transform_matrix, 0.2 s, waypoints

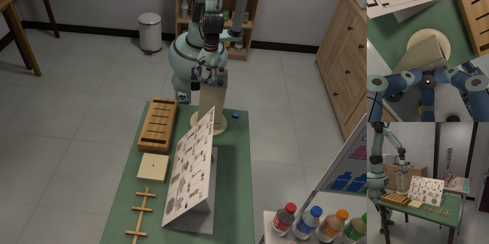R 363 -74 314, 2 1 -100, -97 -24 -2, 18, tips 0 -17 146, 15 9 146, -15 9 146. Base. Camera 1279 -391 1041, -68 16 -72, 21 98 3
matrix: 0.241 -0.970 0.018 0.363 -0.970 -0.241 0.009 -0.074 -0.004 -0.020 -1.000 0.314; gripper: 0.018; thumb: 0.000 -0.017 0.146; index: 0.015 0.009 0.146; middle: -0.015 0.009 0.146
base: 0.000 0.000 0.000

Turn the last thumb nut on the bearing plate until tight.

matrix: -0.036 -0.999 0.026 0.362 -0.999 0.036 0.009 -0.073 -0.010 -0.025 -1.000 0.315; gripper: 0.003; thumb: 0.000 -0.009 0.143; index: 0.003 0.004 0.141; middle: -0.005 0.002 0.140
